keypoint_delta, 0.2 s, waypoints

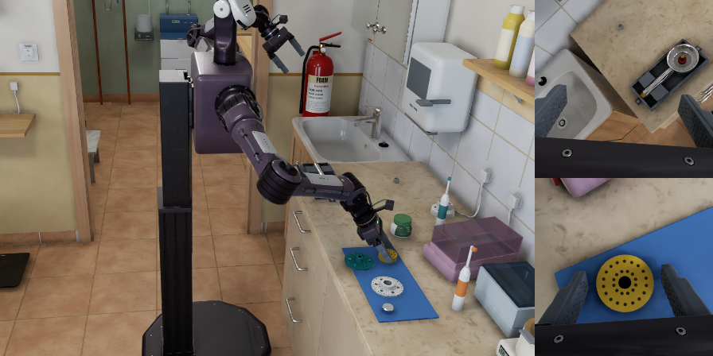R 423 967 1472, 60 79 -10, -16 0 -99, 72. L 125 550 2084, 67 73 -11, -51 36 -78, 110. Base. Camera 997, 2 45 89, 100 -5 0

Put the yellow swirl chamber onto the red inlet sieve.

R500500500493500460506500539 L500500500
